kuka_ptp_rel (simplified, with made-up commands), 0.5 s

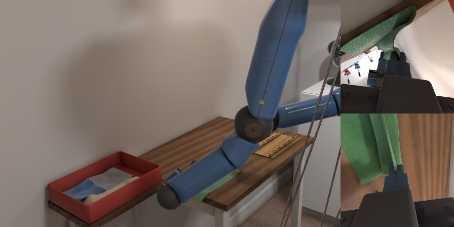R joints -41 -13 90 -31 -43 -35, 422 -26 57, 66 11 -74, 75 -1 67, 2. L joints 34 5 47 74 -86 9, 426 191 54, 43 -86 -26, 73 17 66, 2. Torso joints 790. Base. Camera -381 1066 702, 67 -66 -33, -72 -70 -5

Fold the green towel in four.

R: PTP_REL {A1 -5.76, A2 -1.48, A3 -5.12, A4 -12.07, A5 3.28, A6 15.54}
R: GRIP(0.0)
L: PTP_REL {A1 3.57, A2 -0.83, A3 -5.16, A4 -0.32, A5 0.92, A6 -9.78}
L: GRIP(0.0)
